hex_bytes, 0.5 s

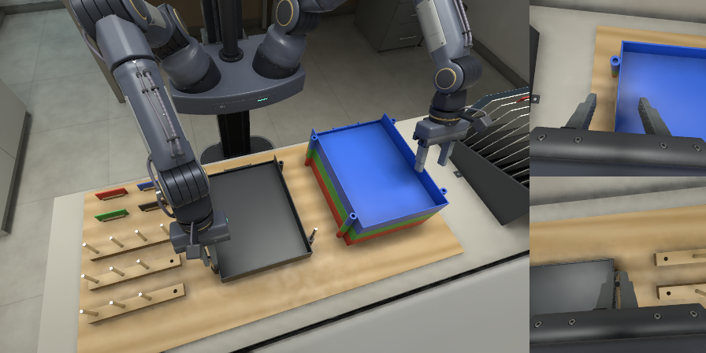R -107 625 166, 10 94 -33, -96 0 -28, 6. L 446 578 402, 12 91 -40, -96 0 -28, 60. Base. Camera 749, 2 85 52, 100 -3 0

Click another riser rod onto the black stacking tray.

7AF7FA8DA800800800FF27FC8007FA800800800745800800800
